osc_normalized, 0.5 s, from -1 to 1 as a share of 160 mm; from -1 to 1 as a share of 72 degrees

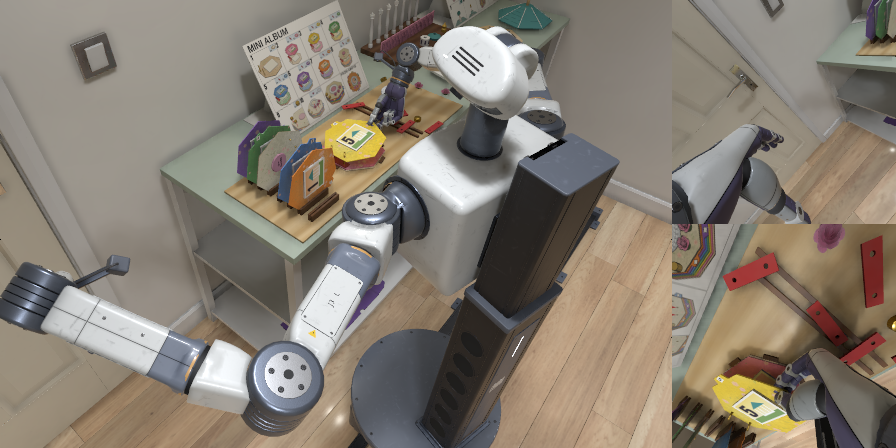R 563 -187 65, -25 93 -26, 6 -26 -96, 0, tips 15 43 123, 24 52 125, 6 53 125, -10 43 56, -22 42 51. L 229 703 223, 0 0 -100, -100 0 0, 96, tips 15 12 123, 21 -106 124, 4 -106 125, -13 -107 122, -28 -104 102. Base. Camera -374 631 925, 55 -41 -72, -58 -81 1

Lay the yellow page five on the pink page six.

[-0.003, 0.019, 0.001, -0.084, -0.021, 0.000, 1.00, 0.000, 0.000, 0.000, 0.000, 0.000, 0.000, 0.000, 0.000, 0.000, 0.000, 0.000, 0.000, 0.000, 0.000, 0.000, 0.000, 0.000, 0.000, 0.000, 0.000, 0.000, -1.00, 0.000, 0.000, 0.000, 0.000, 0.000, 0.000, 0.000, 0.000, 0.000, 0.000, 0.000, 0.000, 0.000, 0.000, 0.000, 0.000, 0.000, 0.000]
